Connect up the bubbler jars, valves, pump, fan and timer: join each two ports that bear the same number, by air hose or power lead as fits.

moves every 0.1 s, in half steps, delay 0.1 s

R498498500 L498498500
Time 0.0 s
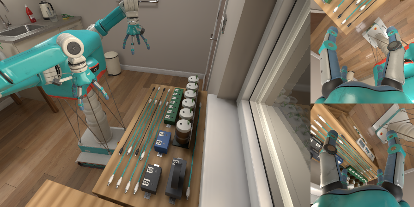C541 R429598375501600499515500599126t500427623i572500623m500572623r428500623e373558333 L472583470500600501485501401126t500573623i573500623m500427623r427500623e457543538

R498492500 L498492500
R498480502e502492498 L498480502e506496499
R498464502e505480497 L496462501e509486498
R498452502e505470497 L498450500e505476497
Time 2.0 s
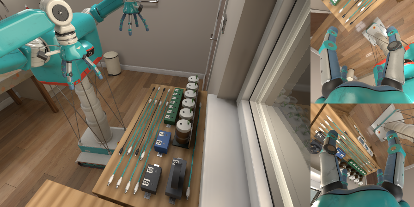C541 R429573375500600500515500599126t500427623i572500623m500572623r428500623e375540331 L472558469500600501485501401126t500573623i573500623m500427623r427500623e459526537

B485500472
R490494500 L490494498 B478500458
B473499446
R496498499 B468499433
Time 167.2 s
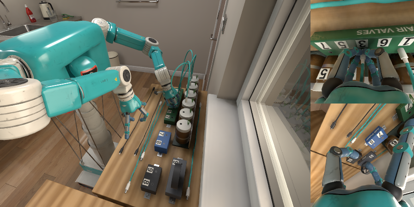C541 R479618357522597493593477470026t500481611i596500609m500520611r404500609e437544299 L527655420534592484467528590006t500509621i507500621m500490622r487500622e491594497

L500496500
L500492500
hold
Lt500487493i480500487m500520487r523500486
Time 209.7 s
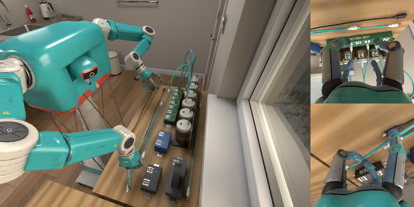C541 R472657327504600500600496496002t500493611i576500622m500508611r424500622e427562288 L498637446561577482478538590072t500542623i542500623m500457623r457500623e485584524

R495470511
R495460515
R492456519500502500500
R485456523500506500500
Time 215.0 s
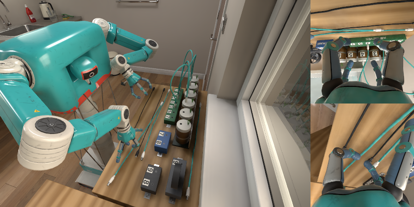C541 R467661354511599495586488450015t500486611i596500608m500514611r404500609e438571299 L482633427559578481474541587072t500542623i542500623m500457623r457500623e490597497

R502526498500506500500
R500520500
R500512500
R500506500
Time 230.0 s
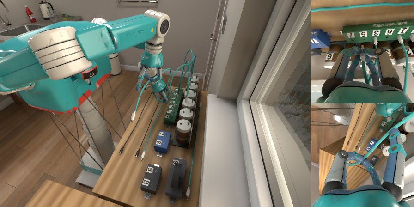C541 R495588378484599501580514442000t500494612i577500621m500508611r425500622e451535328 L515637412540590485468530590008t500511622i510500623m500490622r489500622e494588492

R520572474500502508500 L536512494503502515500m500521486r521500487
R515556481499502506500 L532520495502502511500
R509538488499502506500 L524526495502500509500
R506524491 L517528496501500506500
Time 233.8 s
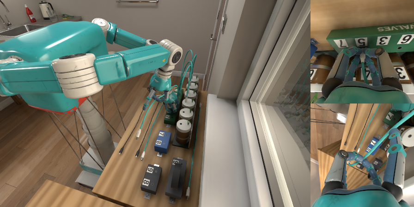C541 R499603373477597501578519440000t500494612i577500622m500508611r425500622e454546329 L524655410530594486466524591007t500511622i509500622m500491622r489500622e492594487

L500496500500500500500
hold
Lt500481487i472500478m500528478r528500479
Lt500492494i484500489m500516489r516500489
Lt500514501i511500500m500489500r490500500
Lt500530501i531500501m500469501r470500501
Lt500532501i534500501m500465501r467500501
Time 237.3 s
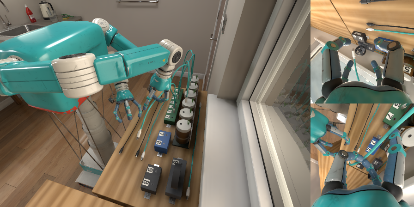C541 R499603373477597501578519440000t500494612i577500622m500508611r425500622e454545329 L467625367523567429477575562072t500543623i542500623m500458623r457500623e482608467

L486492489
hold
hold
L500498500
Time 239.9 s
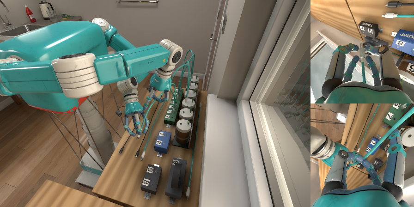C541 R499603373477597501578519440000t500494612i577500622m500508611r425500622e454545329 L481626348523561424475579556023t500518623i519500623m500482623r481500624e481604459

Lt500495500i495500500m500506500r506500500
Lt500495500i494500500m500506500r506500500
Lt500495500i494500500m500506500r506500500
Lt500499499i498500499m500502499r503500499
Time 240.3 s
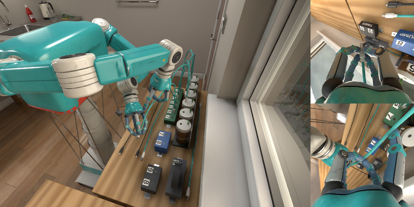C541 R499603373477597501578519440000t500494612i577500622m500508611r425500622e454545329 L481626348523561424475579556012t500512624i514500624m500487624r486500624e481604459

Lt500491495i487500493m500514492r514500492
Lt500484489i476500483m500525482r525500482
Lt500479485i470500477m500531476r531500476
Lr529500478
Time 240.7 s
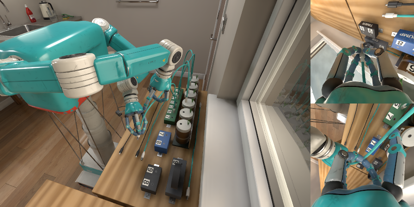C541 R499603373477597501578519440000t500494612i577500622m500508611r425500622e454545329 L481626348523561424475579556008t500510622i511500623m500489623r489500622e481604459

L498498500t500481487m500529478r528500479
Li472500479
hold
hold
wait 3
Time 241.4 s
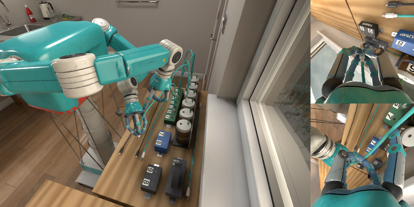C541 R499603373477597501578519440000t500494612i577500622m500508611r425500622e454545329 L481626348523561424475579556007t500510622i511500622m500489623r490500622e481604459

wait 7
Rt500507494m500489492r499500500
Rt500501496i506500496m500496495r493500497
Rt500492499i514500491m500506499r488500494
Rt500487500i514500491m500512500r483500489
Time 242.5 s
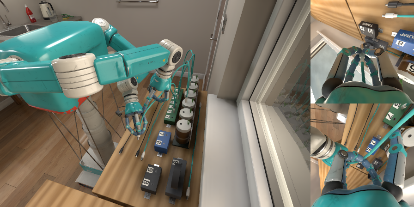C541 R499603373477597501578519440002t500492610i582500618m500508610r418500619e454545329 L481626348523561424475579556007t500510622i511500622m500489623r490500622e481604459

Rt500487501i514500490m500513502r486500490
Rt500493500i508500494m500508501r491500492
Rt500498500i505500496
hold
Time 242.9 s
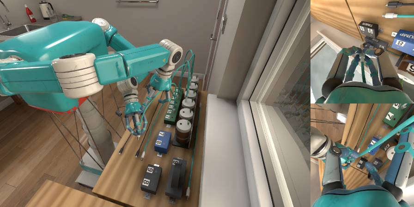C541 R499603373477597501578519440026t500480611i595500609m500519611r406500611e454545329 L481626348523561424475579556007t500510622i511500622m500489623r490500622e481604459

Rr497500497
R497496497r497500497 L499496504
R496494491 L504496509504498499500
R493488478 L510494521508496500500
R486480462e485482468 L516490536515494499500
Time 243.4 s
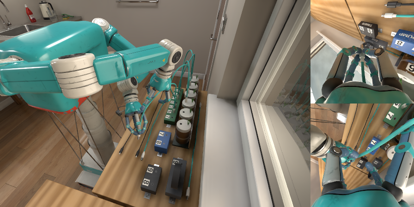C541 R499602372477597501578519440026t500480611i596500609m500520611r407500612e453545327 L482626349524562426475578557007t500510622i511500622m500489623r490500622e482603459

R482472443e476474453 L527490555521494499500
R477466429 L534488567525492499500
R473466420500498498500 L542484579531490499500
R471474422500496498500 L544484588535488498500i472500478m501530477r527500480
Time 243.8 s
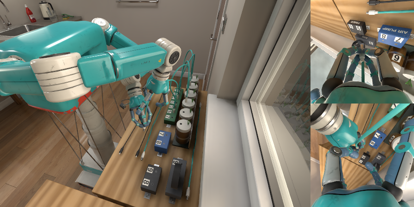C541 R495596359478597502578519440026t500480611i596500609m500520611r408500612e447540315 L488624362528573438472568567007t500510622i511500622m500489623r490500622e488597466

R469492438499492496500 L545484590535488498500
R469512456500484492500 L548486589535488500500
R468534476503478488500 L551486583535488500500e524454530
R467552491504474484500 L554486572533488499500
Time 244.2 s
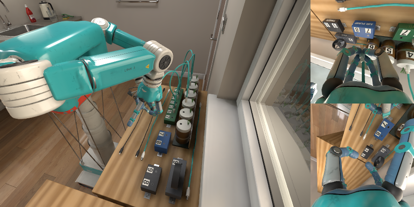C541 R488597347482598500584515447026t500480611i596500609m500520611r408500612e439540303 L499622382533586461466549580007t500510622i511500622m500489623r490500622e493588473

R467564503502470482500 L562490553529490498500
R468564507502470484500 L571494532525492499500
R472558508503474486500e486520480 L579498512521494499500
R478546507503480488500 L581504494516494500500
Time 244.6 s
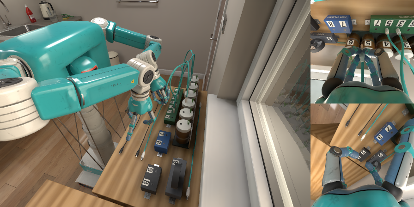C541 R482611347494600499594505467026t500480611i596500609m500520611r408500612e435545297 L514621392535592482460532586007t500510622i511500622m500489623r490500622e496581472

R485530505502486492500 L576508482511496498500
R489518504501492494500 L566510480506498499500
L551512485504498499500
L533510489502498498500
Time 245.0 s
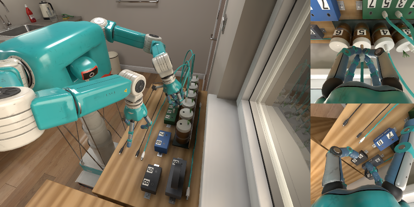C541 R479618348500600500597500476026t500480611i596500609m500520611r408500612e433547295 L530623389536593490458526587007t500510622i511500622m500489623r490500622e494578463

L518508494
L509504496
L502502498
hold
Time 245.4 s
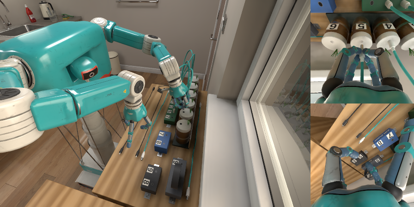C541 R479618348500600500597500476026t500480611i596500609m500520611r408500612e433547295 L534626388536593491457525587007t500510622i511500622m500489623r490500622e493578461

hold
hold
L498500502498500498500
L498506502499500496500
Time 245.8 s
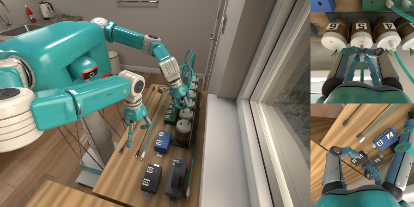C541 R479618348500600500597500476026t500480611i596500609m500520611r408500612e433547295 L534626388537592491458526587007t500510622i511500622m500489623r490500622e494579462

L498510502497500493500
L498512500
L498512500498500498500
L498510500
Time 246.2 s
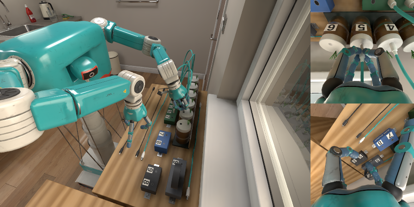C541 R479618348500600500597500476026t500480611i596500609m500520611r408500612e433547295 L534629388540591489458528586007t500510622i511500622m500489623r490500622e493581462

L498508500
L498506502
R498498500
Lm501530476r527499481
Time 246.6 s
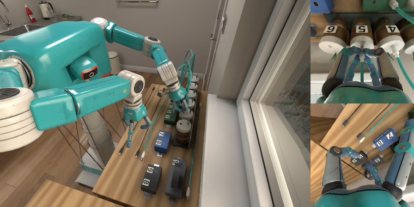C541 R479618348500600500597500476026t500480611i596500609m500520611r408500612e433547295 L534630387540591489459529586007t500510622i511500622m500489623r490500622e493581463

hold
hold
L500510502
L500516502
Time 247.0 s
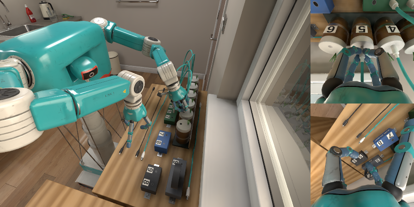C541 R479618348500600500597500476026t500480611i596500609m500520611r408500612e433547295 L534630387540591489459529586007t500510622i511500622m500489622r490500622e493582463

L500524502
L500530502
L500534502t500482488m501530477
L500530500t500481487i472500479m500529478r528500478
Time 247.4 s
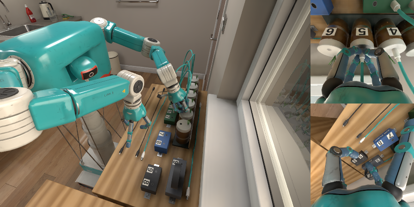C541 R479617348500600500597500476026t500480611i596500609m500520611r408500612e433547295 L534633387541591489459529586007t500510621i510500622m500489622r489500622e493583462

L500520502
L500510502
L500500500
L500494502
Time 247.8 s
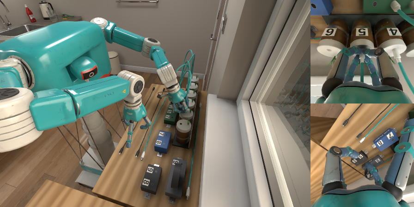C541 R479618348500600500597500476026t500480611i596500609m500520611r408500612e433547295 L534633387540591489459529586007t500509621i511500622m500489622r490500622e493583463

L500492502
hold
hold
Rt500505500m500495500 Lt500490495i484500491m500516491r516500491
L500494500t500500499i499500500m500501500r501500500
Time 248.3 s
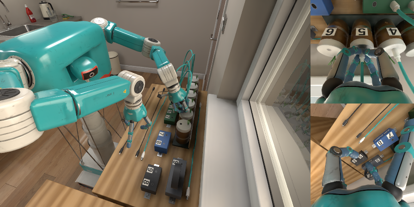C541 R479618348500600500597500476024t500481611i596500609m500519611r408500612e433547295 L534632387540591489459528587007t500510622i511500622m500489623r490500622e493583463

Rt500503500m500497500 Lt500501500i501500500m500499500r499500500
Rt500502499i499500501m500496498r497500497 Lt500502499i502500499m500498499r498500499
Rt500501500i501500500m500499500r496500497 Lt500503499i503500499m500497499r497500499
Rt500502498i499500501m500496498r497500497 Lt500508500i508500500m500491500r491500500
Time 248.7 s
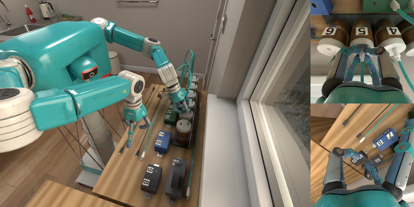C541 R479618348500600500597500476016t500485611i596500609m500514610r408500612e433547295 L534632387540591489459528586013t500513622i514500622m500487622r487500622e493583462

Rt500504497i497500502m500493496r499500499 Lt500517501i517500500m500483500r483500500
Rt500500501i501500499m500500501r497500497 Lt500523502i523500501m500477501r477500501
Rt500499502r497500497 Lt500521501i522500501m500478501r477500501
Ri503500497 Lt500514500i518500500m500485500
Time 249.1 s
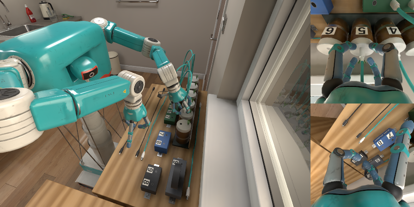C541 R479618348500600500597500476012t500487611i594500611m500512610r408500612e433547295 L534632387540591489459528586057t500536623i535500623m500465624r466500623e493583462

Ri503500497m500502501 Li509500500
Li503500500
Ri502500498 Lm500498500
hold
L498498502
Ri502500498
L498496502
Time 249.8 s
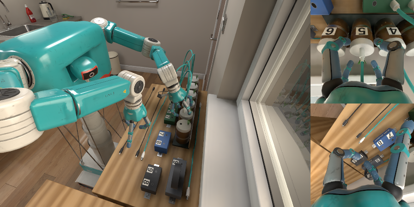C541 R479618348500600500597500476015t500486611i593500612m500514611r408500612e433547295 L534632388540591489459528586072t500543623i543500623m500457623r457500623e493583463

Ri502500498 L496494501
Ri502500498 L489490504
L478484505500502498500e506492512
R499498504i505500496 L463478510500504498500e508492520
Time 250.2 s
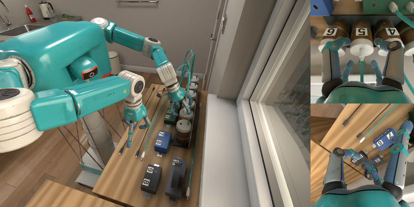C541 R479618348500600500597500476015t500486611i591500613m500514611r408500612e433547295 L532631388540591489459528587072t500543623i543500623m500457623r457500623e493582464

R502502511 L446472514498506500500e509494531
R505510522500500502500 L431472523498508500500
R512516540 L419472531498512498500
R518524557500502502500 L420476544499516496500
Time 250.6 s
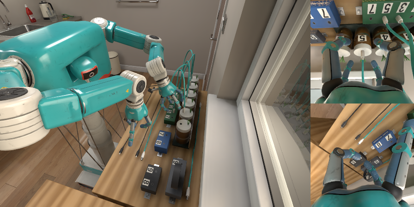C541 R481620352499600500597501476015t500486611i595500609m500514611r408500612e437549299 L518625392541590485465530589072t500543623i543500623m500457623r457500623e495581472

R523532573502504502500 L431484560499520496500
R526540584501504504500 L447496578497524495500
R529542591501504504500 L463506592497528493500
R529542591502504502500e547536580 L475510603495532493500
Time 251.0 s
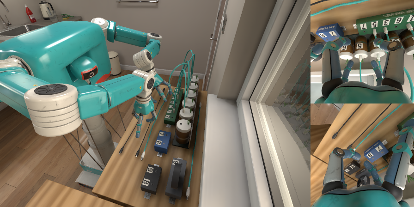C541 R487629369495600501596505473015t500486611i596500609m500514611r408500612e449556313 L506624408542588476483533593072t500543623i543500623m500457623r457500623e496583491

R528540586502504502500e541532583 L480512606495532493500e473496639
R524542577502504502500 L482514609497532493500e458484640
R517546563 L482514609495534493500e443468645
R508552545500502500500 L480516608495534493500
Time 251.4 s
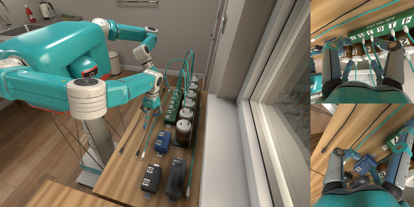C541 R493639386493600502595507471015t500486611i596500609m500514611r408500612e456564330 L502628431539585464508536593072t500543623i543500623m500457623r457500623e487580522

R504552528 L480514608495532493500
R501550515502500500500 L481512600497530493500
R497544505 L484510589497526495500
R496534501 L488508569497520495500
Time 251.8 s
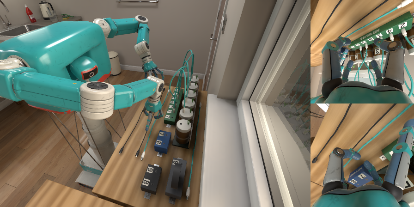C541 R494650390493600502595508470015t500486611i596500609m500514611r408500612e456572335 L498631452534582453530538588072t500543623i543500623m500457623r457500623e470568546

R496524501 L493504548497514497500
R498512500 L494502525498510498500
R498502500 L497500512500504500500
hold
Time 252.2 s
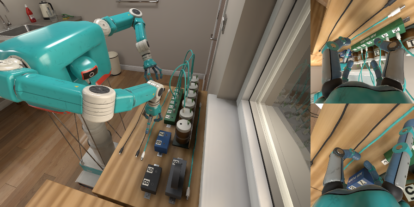C541 R493653390493600502595508470015t500486611i596500609m500514611r408500612e456574336 L497632459532580450538538584072t500543623i543500623m500457623r457500623e463562551

hold
hold
hold
hold
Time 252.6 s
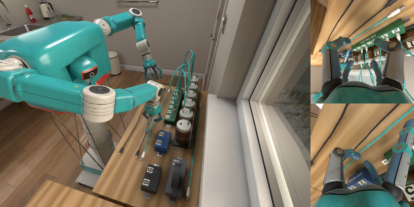C541 R493653390493600502595508470015t500486611i596500609m500514611r408500612e456574336 L497631459532581450537538585072t500543623i543500623m500457623r457500623e463562551

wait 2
R500506500500504500500
R500516500498506500500
R498526500498510500500
R498532500500512500500
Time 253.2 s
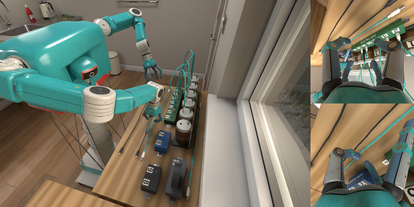C541 R493656390493600502594507467015t500486611i596500609m500514611r408500612e456576336 L497631459532581450537538585072t500543623i543500623m500457623r457500623e463562551

R498536500500512500500
R498532500500510500500
R500524500
R498518502e500508508
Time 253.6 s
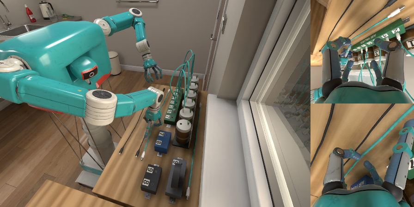C541 R493663390493600503591508460015t500486611i596500609m500514611r408500612e455582338 L497632459532581450537538585072t500543623i543500623m500457623r457500623e463562551

R498512502500502500500
R498506500
R498502500
hold
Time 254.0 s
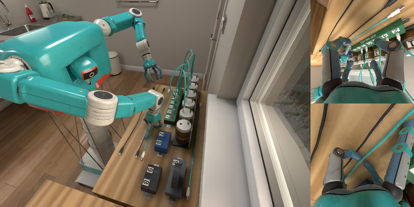C541 R493666390493600503591508459014t500486611i596500609m500514610r408500612e455582339 L497631459532581450537538585072t500543623i543500623m500457623r457500623e463562551

Rm500501501r496500496
Rr495500496
Rt500504500m500497501r495500495
Rt500505500m500496501r496500496
Rt500505500m500496501r498500498
Rt500505500m500496501
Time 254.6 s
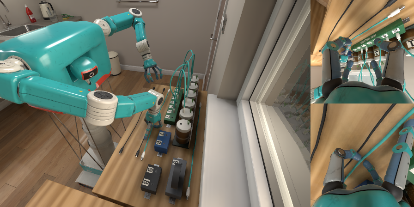C541 R493666390493600503591508459007t500490611i596500609m500510610r406500611e455582339 L497631459532581450537538585072t500543623i543500623m500457623r457500623e463562551

Rt500505500m500496501
Rt500505500m500496501
Rt500501499m500495500
Rt500502498m500498499
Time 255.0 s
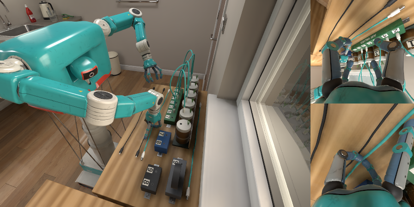C541 R493666390493600503591508459002t500493613i596500609m500508612r407500611e455582339 L497631459532581450537538585072t500543623i543500623m500457623r457500623e463562551

Rt500506496i499500500m500494496r498500498
Rt500509494i497500503m500491493r501500501
R498502500t500510493i494500505m500488491r504500503
Ri494500505r505500504
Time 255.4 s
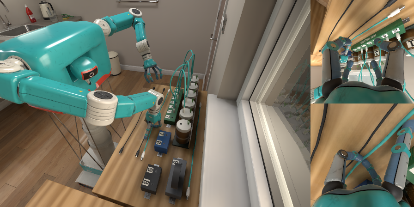C541 R493666390493600503591508459001t500493612i593500612m500508611r407500612e455582339 L497631459532581450537538585072t500543623i543500623m500457623r457500623e463562551

Ri494500505r506500505
R498500500i494500505
R498498500r506500505
R498490500i494500504
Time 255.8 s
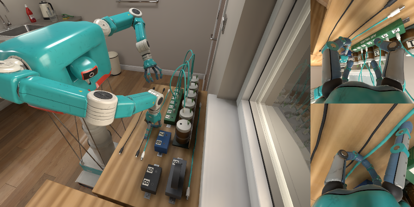C541 R493666390493600503591508459001t500493612i591500613m500508611r410500614e455582339 L497631459532581450537538585072t500543623i543500623m500457623r457500623e463562551

R498480500r505500503
R500470500
R500464500r503500502
R500468500r505500503
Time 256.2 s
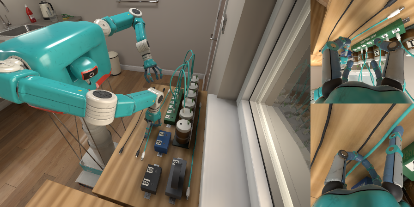C541 R493661390493600503591508459001t500493612i582500620m500508612r416500617e456579337 L497631459532581450537538585072t500543623i543500623m500457623r457500623e463562551

R500476500i503500498
Rr503500501
R498494502r502500501
Rr502500501
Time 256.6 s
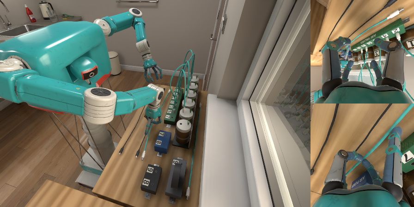C541 R493658390493600503591508459001t500493612i581500620m500508612r420500620e456577336 L497631459532581450537538585072t500543623i543500623m500457623r457500623e463562551

Rr503500501
hold
Rr502500501
Rr502500501
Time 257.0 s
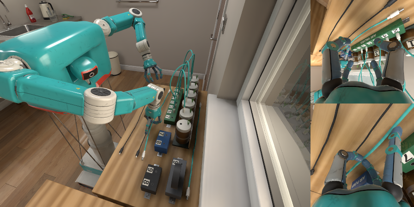C541 R493658390493600503591508459001t500493612i582500620m500508612r423500621e456577336 L497631459532581450537538585072t500543623i543500623m500457623r457500623e463562551

hold
R498492500
R498484500
R500472500
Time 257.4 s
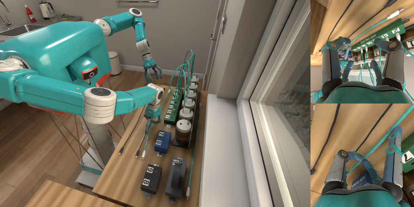C541 R493656390493600503591508459001t500493612i582500620m500508612r425500622e456576336 L497632459532581450537538585072t500543623i543500623m500457623r457500623e463562551

R500464500
R500454500
R500446500e502464490
R500436500e502456490
